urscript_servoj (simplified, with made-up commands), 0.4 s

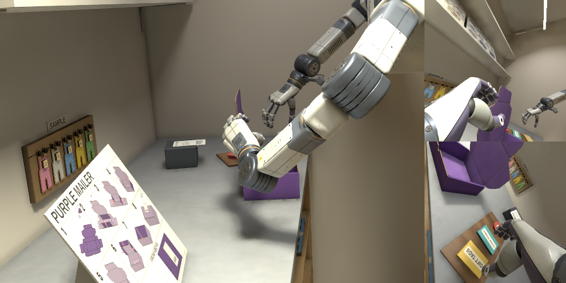R joints 81 89 -121 115 52 -15 5, 415 -387 918, 15 -13 -98, 76 65 3, 75, tips 14 2 125, 21 92 126, 4 92 125, -12 92 122, -27 92 108. L joints 41 59 -87 86 28 66 77, 442 170 1023, -13 -98 -12, -70 18 -69, 37, tips 15 -21 124, 21 -73 125, 4 -73 125, -13 -74 122, -27 -76 109. Torso joints 816. Base. Camera 248 1558 1335, 21 -95 -23, -98 -19 -8
right: servoj([1.4057, 1.5487, -2.1143, 2.0136, 0.9010, -0.2597, 0.0826])
right: rq_move(55)
right: set_thumb([0.014, 0.002, 0.125])
right: set_index([0.021, 0.092, 0.126])
right: set_middle([0.004, 0.092, 0.125])
right: set_ring([-0.012, 0.092, 0.122])
right: set_little([-0.027, 0.092, 0.108])
left: servoj([0.7202, 1.0316, -1.5136, 1.4995, 0.4816, 1.1582, 1.3515])
left: rq_move(156)
left: set_thumb([0.015, -0.021, 0.124])
left: set_index([0.021, -0.073, 0.125])
left: set_middle([0.004, -0.073, 0.125])
left: set_ring([-0.013, -0.074, 0.122])
left: set_little([-0.027, -0.076, 0.109])
set_torso([0.816])
set_base([0.000, 0.000, 0.0000])

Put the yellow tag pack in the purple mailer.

right: servoj([1.3554, 1.4575, -2.1523, 1.8609, 1.1598, -0.1780, 0.0748])
right: rq_move(56)
right: set_thumb([0.015, 0.002, 0.124])
right: set_ring([-0.012, 0.093, 0.122])
right: set_little([-0.028, 0.093, 0.108])
left: rq_move(155)
left: set_index([0.021, -0.074, 0.125])
left: set_little([-0.027, -0.077, 0.109])
set_base([0.000, 0.000, 0.0001])
